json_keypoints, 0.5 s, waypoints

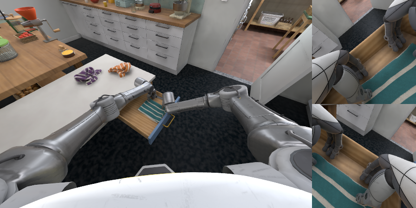R 651 -120 684, -3 24 -97, 84 -53 -16, 34, tips 14 25 134, 25 75 136, 6 76 135, -11 77 131. L 738 -16 683, -15 10 -98, -68 71 17, 34, tips 14 -26 134, 25 -76 136, 6 -76 135, -11 -76 131. Base. Camera 131 -8 1414, 60 -5 -80, -9 -100 0
{"right": {"points": [654.8, -148.5, 800.4, 628.5, -106.0, 688.1, 673.5, -134.3, 679.7], "thumb": [14.4, 25.4, 134.1], "index": [24.8, 75.4, 135.7], "middle": [6.5, 75.6, 135.4], "ring": [-11.0, 76.6, 131.4]}, "left": {"points": [755.7, -27.6, 801.5, 719.9, 3.1, 688.0, 756.4, -35.1, 678.8], "thumb": [14.5, -25.8, 134.1], "index": [24.9, -75.5, 135.5], "middle": [6.2, -75.8, 135.3], "ring": [-11.3, -76.1, 131.5]}, "base": [0.0, 0.0, 0.000]}

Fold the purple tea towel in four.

{"right": {"points": [620.5, -128.0, 917.3, 606.5, -96.1, 799.4, 651.9, -125.2, 798.4], "thumb": [14.1, 25.4, 134.1], "index": [24.7, 75.5, 135.9], "middle": [6.5, 75.6, 135.3], "ring": [-11.0, 77.1, 131.3]}, "left": {"points": [722.8, -10.5, 921.4, 700.1, 9.5, 802.2, 736.7, -29.6, 800.7], "thumb": [14.3, -25.2, 134.3], "index": [24.8, -76.6, 135.5], "middle": [6.2, -76.3, 135.3], "ring": [-11.3, -76.3, 131.7]}}
